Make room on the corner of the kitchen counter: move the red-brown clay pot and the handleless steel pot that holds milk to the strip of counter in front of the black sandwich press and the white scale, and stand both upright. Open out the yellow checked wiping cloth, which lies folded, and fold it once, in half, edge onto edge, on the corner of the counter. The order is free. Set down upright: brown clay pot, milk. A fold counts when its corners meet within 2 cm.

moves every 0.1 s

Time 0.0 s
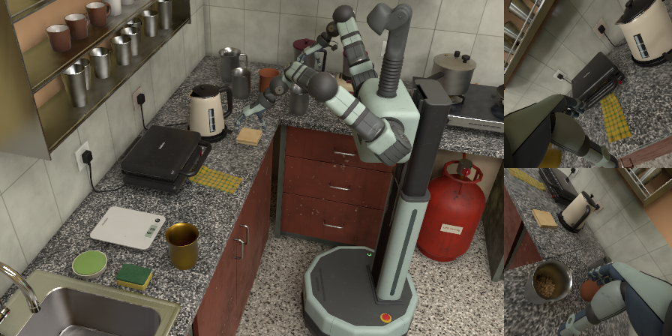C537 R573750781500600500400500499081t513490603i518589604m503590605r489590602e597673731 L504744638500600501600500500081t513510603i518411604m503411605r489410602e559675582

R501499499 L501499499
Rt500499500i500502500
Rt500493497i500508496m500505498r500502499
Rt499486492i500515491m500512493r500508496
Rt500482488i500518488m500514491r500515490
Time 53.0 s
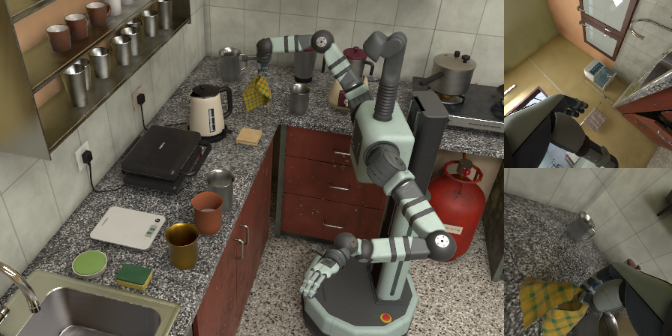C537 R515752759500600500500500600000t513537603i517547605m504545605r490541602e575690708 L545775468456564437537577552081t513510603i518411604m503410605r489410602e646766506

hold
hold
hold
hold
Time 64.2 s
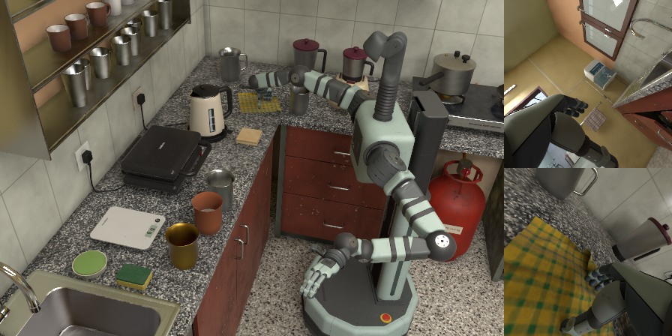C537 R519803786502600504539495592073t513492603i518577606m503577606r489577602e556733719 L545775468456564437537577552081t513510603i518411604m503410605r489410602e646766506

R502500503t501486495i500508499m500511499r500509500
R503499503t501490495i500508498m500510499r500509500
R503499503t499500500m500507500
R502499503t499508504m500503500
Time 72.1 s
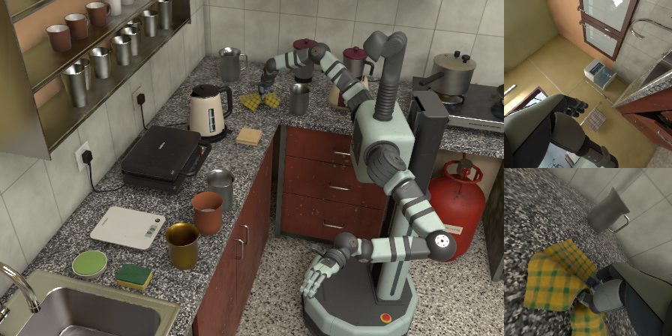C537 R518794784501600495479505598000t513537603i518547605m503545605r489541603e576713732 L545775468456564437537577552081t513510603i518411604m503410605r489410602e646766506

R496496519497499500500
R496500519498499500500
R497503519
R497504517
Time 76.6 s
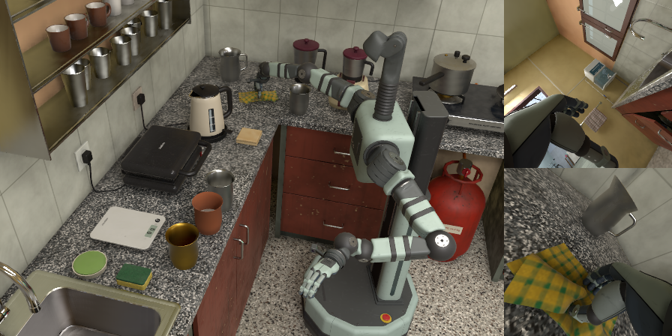C537 R513801804501600498477503597038t513514605i518565605m503564605r490564602e566735731 L545775469456564437537577552081t513510603i518411604m503410605r489410602e646766506

R500499503501500501500
R500499504501500501500
R500499504
R500499503501500500500
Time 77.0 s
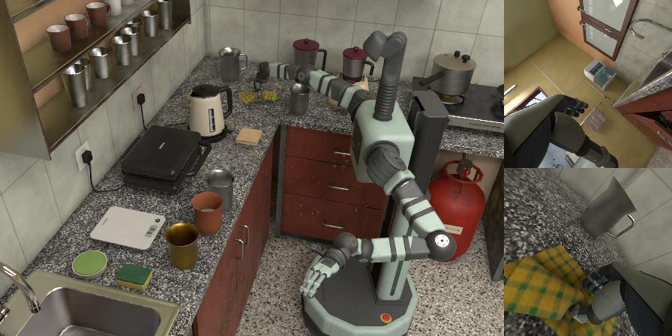C537 R512801806500600499477501597038t513514605i518565605m503564605r490565602e566738730 L545775468456564437537577552081t513510603i518411604m503410605r489410602e646766506

hold
hold
hold
hold
hold
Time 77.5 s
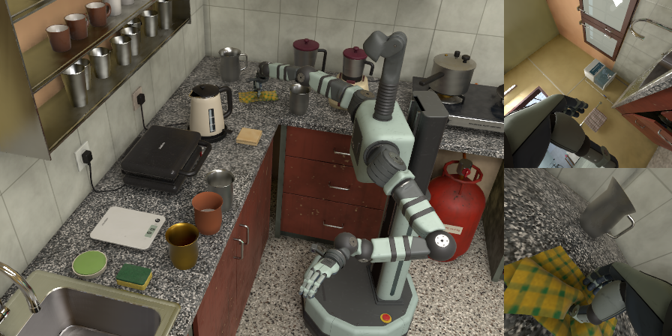C537 R512800807500600499477501597038t513514605i518565605m503564605r490565602e565738730 L545775468456564437537577552081t513510603i518411604m503410605r489410602e646766506

R501499503504500501500
R500498508507500502500
R500497510509500502500
R500497512510500502500
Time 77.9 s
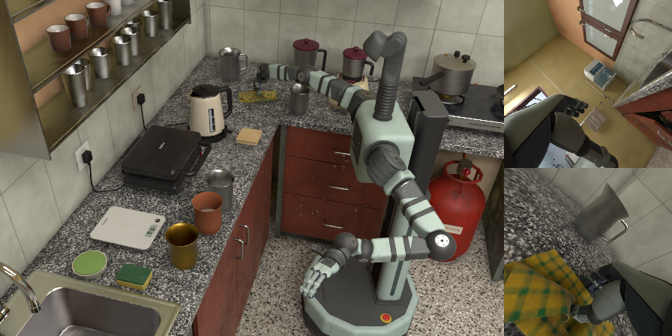C537 R512800810498599510477490597038t513514605i518565605m503564605r490565602e566738731 L545775468456564437537577552081t513510603i518411604m503410605r489410602e646766506

R500497511510500502500
R500498511510500502500
R499498510509500503500
R500498508508500502500
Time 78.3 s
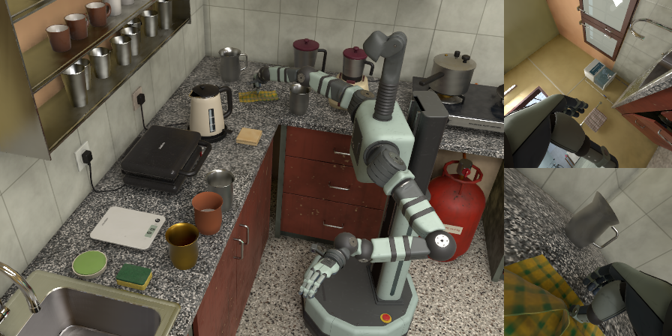C537 R511799816494597524478476594038t513514605i518565605m503564605r490565602e566739731 L545775468456564437537577552081t513510603i518411604m503410605r489410602e646766506

R501498504505500501500
hold
hold
hold
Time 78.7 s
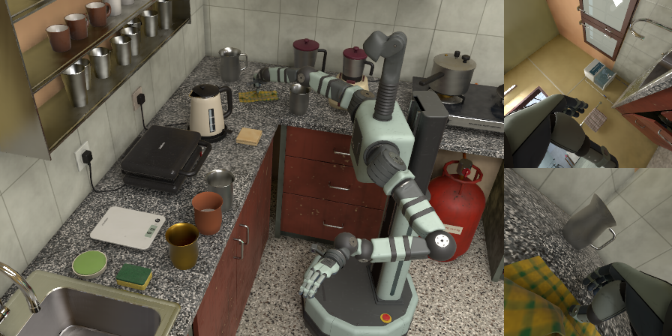C537 R511799816494596526478473594038t513514605i518565605m503564605r490565602e566739731 L545775468456564437537577552081t513510603i518411604m503410605r489410602e646766506

hold
hold
hold
hold
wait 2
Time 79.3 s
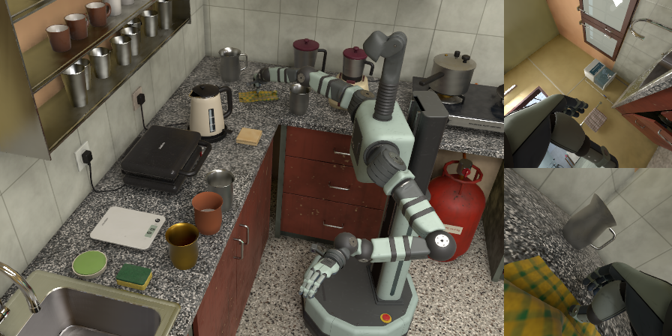C537 R511799816494596526478473594038t513514605i518565605m503564605r490565602e566739731 L545775468456564437537577552081t513510603i518411604m503410605r489410602e646766506

R500493501501499500500t500498500i500502500m500503500r500503500
R500486502502498501500t500494500i500506500m500506500r500506500
R499480499503496501500t500492500i500508500m500508500r500508500
R499477493504493502500
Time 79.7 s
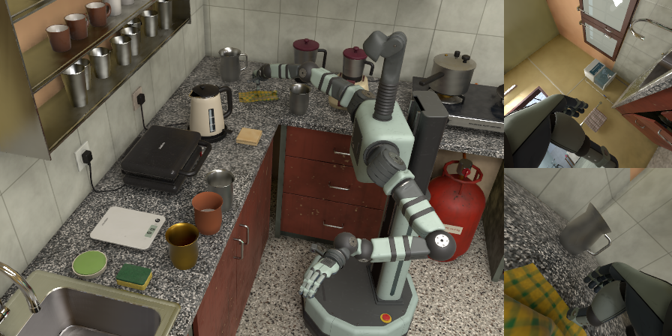C537 R510793816492595530474469592051t513508605i518571605m503571605r490571602e567734731 L545775469456564437537577552081t513510603i518411604m503410605r489410602e646766506

R500482481506491502500
R500492470507490502500
R500500466507490502500
R500506469506492503500
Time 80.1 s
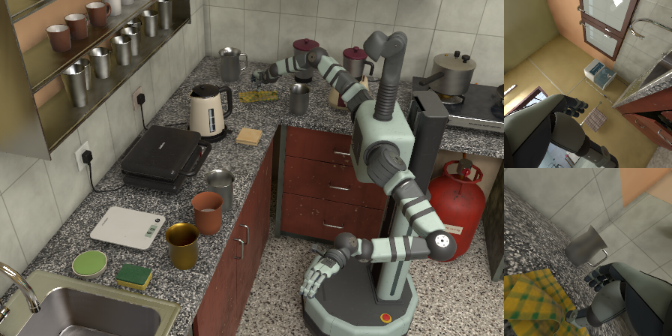C537 R510789805483591537463459583054t513506605i518573605m503573605r490573602e575719733 L545775468456564437537577552081t513510603i518411604m503410605r489410602e646766506

R500514480504495502500e505499503
R500519490502497501500
R501519497
R501513499
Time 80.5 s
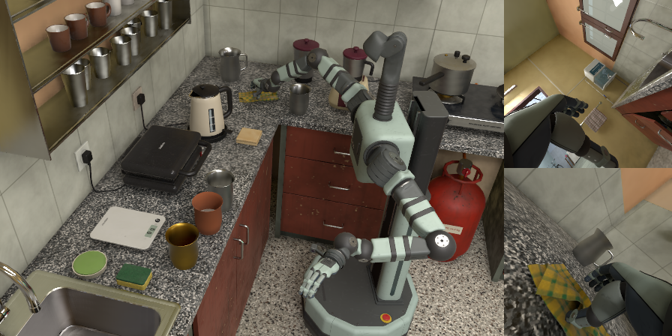C537 R509797801481590539461456581054t513506605i518573605m503573605r490573602e576720734 L545775469456564437537577552081t513510603i518411604m503410605r489410602e646766506

R501506500
hold
hold
R499499503
R496499506
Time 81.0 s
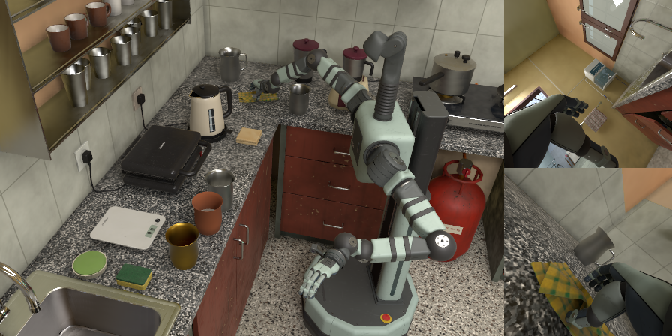C537 R509798801481590539461456581054t513506605i518573605m503573605r490573602e575721734 L545775468456564437537577552081t513510603i518411604m503410605r489410602e646766506

R494499509
R493499511
R493499512
R493499512
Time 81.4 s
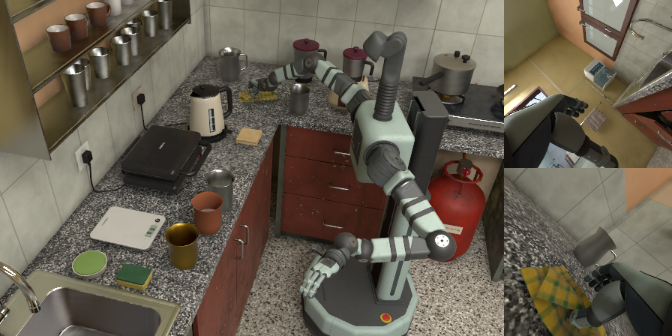C537 R506798806481590539461456581054t513506605i518573605m503573605r490573602e572725734 L545775468456564437537577552081t513510603i518411604m503410605r489410602e646766506

R493499513
R493498513501499500500
R492498513
R493498514502499501500
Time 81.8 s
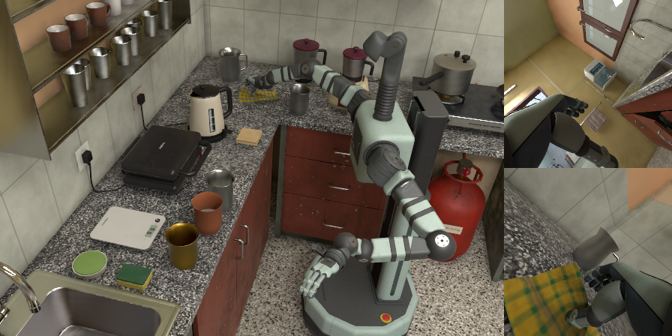C537 R502798811481590539460456580054t513506605i518573605m503573605r490573602e569732733 L545775468456564437537577552081t513510603i518411604m503410605r489410602e646766506

R493498514
R494498514501499501500
R495498512501499501500
R496498510501499501500
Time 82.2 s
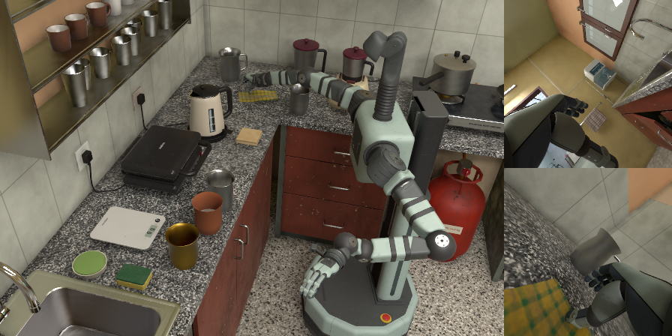C537 R499798817479589541459454579054t513506605i518573605m503573605r490573602e567742732 L545775468456564437537577552081t513510603i518411604m503410605r489410602e646766506

R498498505501499501500
R500499501
hold
R501499499
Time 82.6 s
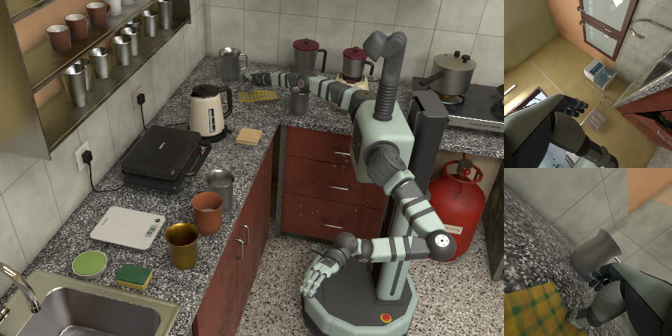C537 R498797819478588541459453578054t513506605i518573605m503573605r490573602e567745731 L545775468456564437537577552081t513510603i518411604m503410605r489410602e646766506

R501498499t500498500i500502500m500502500r500502500
R501494498t500494500i500505500m500505500r500506500
R502488497t500491500i500508500m500509500r500509500
R504480493499500500500t500490500i500510500m500510500r500510500
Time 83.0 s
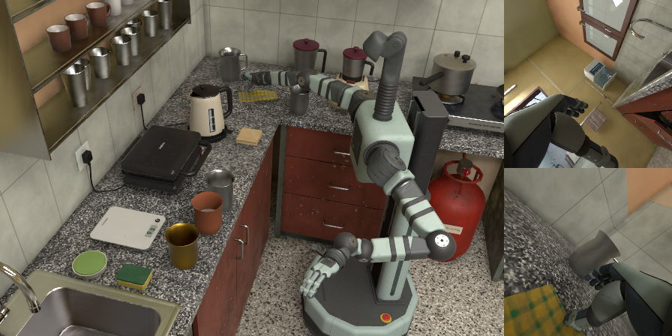C537 R498795818478588541459453578065t513501605i518578605m503578605r490579602e567742732 L545775469456564437537577552081t513510603i518411604m503410605r489410602e646766506

R507472488t500490498i500510499m500511500r500510500
R510469479497500498500t500492498i500507499m500508500
R512469471496500497500i500504499r500505500
R514470464495500497500
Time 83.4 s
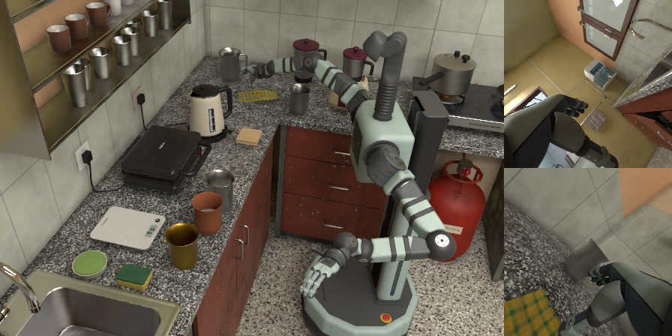C537 R501783810480590538458457580081t512490603i518589604m503589605r489589602e573721733 L545775468456564437537577552081t513510603i518411604m503410605r489410602e646766506

R515472459494500497500t500499500
R516474458493500497500
R516473457493500496500
R516473458493500496500
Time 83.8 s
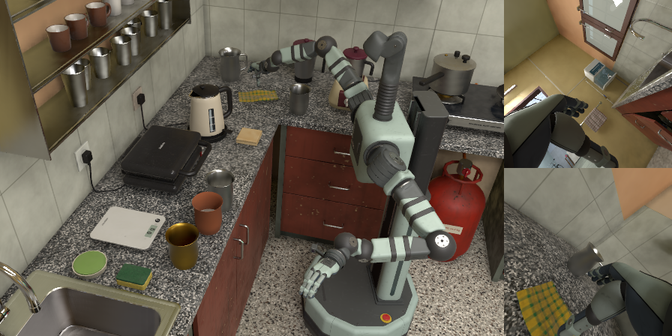C537 R508771792484594530456466583081t512489603i518589604m503589605r489590602e584703730 L545775468456564437537577552081t513510603i518411604m503410605r489410602e646766506

R515473458493500496500
R515475459493500497500
R514476462494500497500
R511482473495500497500
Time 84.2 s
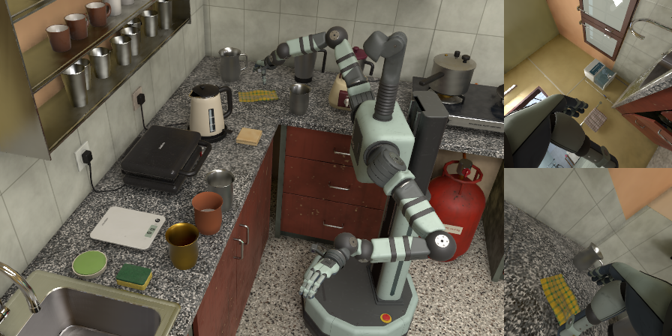C537 R515760774489597521455476586081t512489603i518589604m503589605r489590602e592692725 L545775468456564437537577552081t513510603i518411604m503410605r489410602e646766506

R507489483
R503495492498500499500
R502498498
R501499500
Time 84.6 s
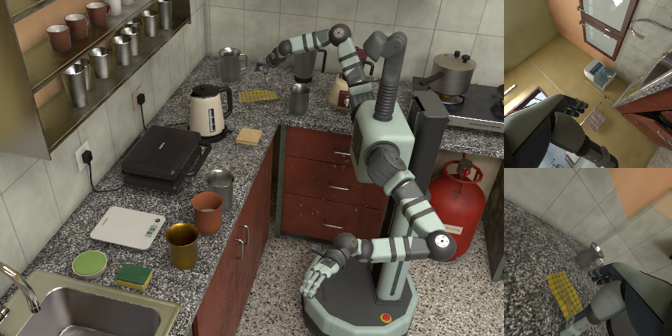C537 R517757770491598518454480587081t512489603i518589604m503589605r489590602e594689723 L545775468456564437537577552081t513510603i518411604m503410605r489410602e646766506

hold
hold
hold
hold
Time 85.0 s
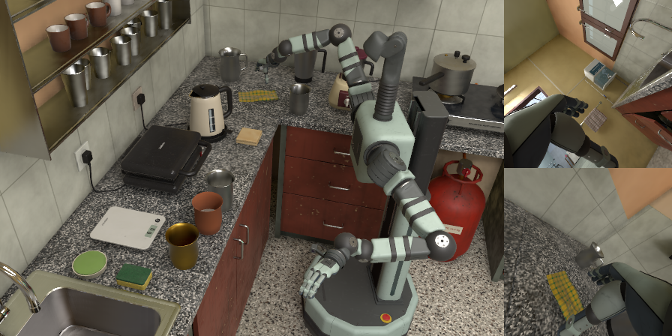C537 R517757769491598518454480587081t512489603i518589604m503589605r489590602e594689723 L545775468456564437537577552081t513510603i518411604m503410605r489410602e646766506

hold
hold
hold
hold
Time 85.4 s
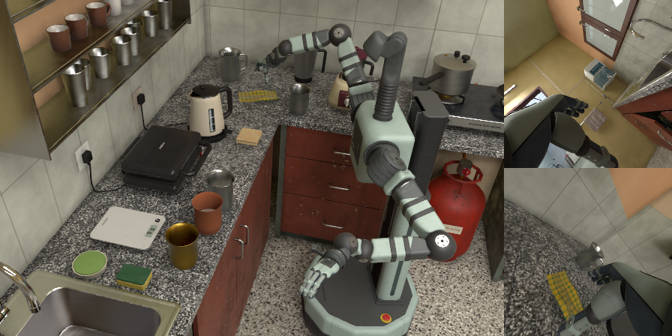C537 R517757769491598518454480587081t512489603i518589604m503589605r489590602e594689723 L545775468456564437537577552081t513510603i518411604m503410605r489410602e646766506

done
